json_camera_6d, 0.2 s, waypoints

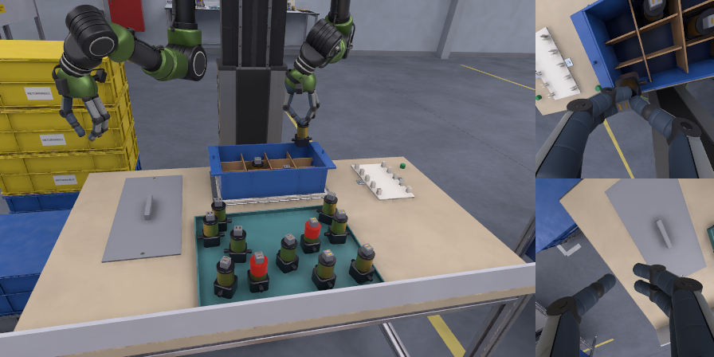R -425 -111 795, -5 85 52, 96 18 -20, 21, tips 0 -20 146, 12 18 146, -12 18 146. L 106 -180 1020, 11 86 50, -97 -2 24, 4, tips 0 14 143, 12 0 145, -12 -13 146. Base. Camera 561, 5 -85 -52
{"right": {"position": [-0.425, -0.111, 0.795], "rotation": [0.265, -0.492, 0.829, 0.963, 0.180, -0.201], "gripper": 0.021, "thumb": [0.000, -0.020, 0.146], "index": [0.012, 0.018, 0.146], "middle": [-0.012, 0.018, 0.146]}, "left": {"position": [0.106, -0.180, 1.020], "rotation": [-0.218, 0.511, -0.831, -0.970, -0.016, 0.244], "gripper": 0.004, "thumb": [0.000, 0.014, 0.143], "index": [0.012, 0.000, 0.145], "middle": [-0.012, -0.013, 0.146]}, "base": [0.000, 0.000, 0.000]}

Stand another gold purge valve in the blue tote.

{"right": {"position": [-0.425, -0.111, 0.795], "rotation": [0.265, -0.492, 0.830, 0.963, 0.180, -0.201], "gripper": 0.022, "thumb": [0.000, -0.020, 0.145], "index": [0.012, 0.018, 0.147], "middle": [-0.012, 0.018, 0.147]}, "left": {"position": [0.106, -0.175, 1.022], "rotation": [-0.193, 0.509, -0.839, -0.977, -0.016, 0.214], "gripper": 0.000, "thumb": [0.000, 0.003, 0.138], "index": [0.012, 0.003, 0.143], "middle": [-0.012, 0.003, 0.139]}, "base": [0.000, 0.000, 0.000]}
